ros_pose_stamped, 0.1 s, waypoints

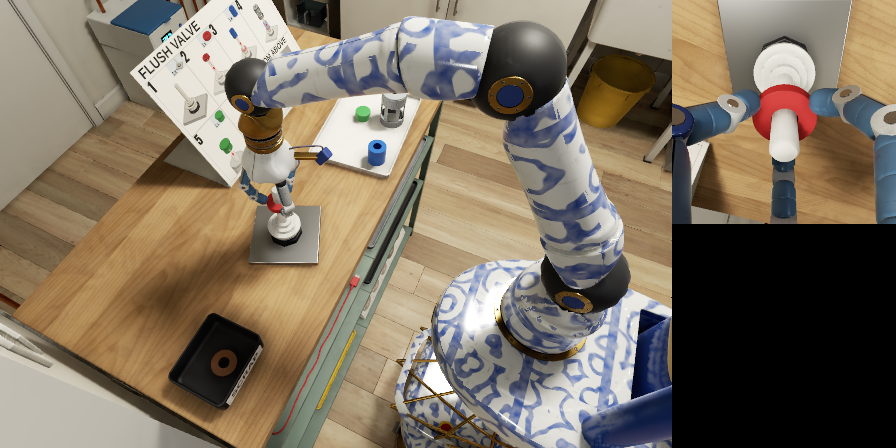R 563 34 132, 0 0 -100, 9 100 0, 39, tips 0 -27 146, 24 14 146, -24 13 146. Base. Camera 248 400 761, 26 -48 -84, -90 -44 -3
pose: {position: {x: 0.5627, y: 0.0336, z: 0.1318}, orientation: {x: 0.047, y: 0.999, z: 0.000, w: 0.002}}
gripper: {position: 0.0390}
thumb: {thumb_x: 0.0000, thumb_y: -0.0271, thumb_z: 0.1460}
index: {index_x: 0.0243, index_y: 0.0142, index_z: 0.1460}
middle: {middle_x: -0.0237, middle_y: 0.0134, middle_z: 0.1463}
base: {forward: 0.0000, left: 0.0000, turn_left: 0.000}

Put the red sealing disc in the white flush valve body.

pose: {position: {x: 0.5630, y: 0.0336, z: 0.0899}, orientation: {x: 0.053, y: 0.999, z: -0.001, w: 0.001}}
gripper: {position: 0.0244}
thumb: {thumb_x: 0.0000, thumb_y: -0.0124, thumb_z: 0.1402}
index: {index_x: 0.0063, index_y: 0.0032, index_z: 0.1380}
middle: {middle_x: -0.0047, middle_y: 0.0023, middle_z: 0.1373}
